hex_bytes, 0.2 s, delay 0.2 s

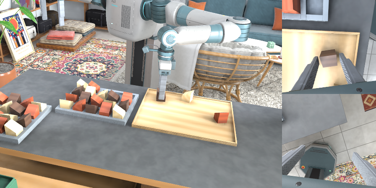R -408 363 1398, 0 100 0, -77 0 64, 128. L 130 580 1112, 0 100 0, 3 0 100, 56. Base. Camera 620, 3 47 88, 100 -7 0

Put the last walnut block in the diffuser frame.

8008008008008008000008018017CE800800800CA5800800800
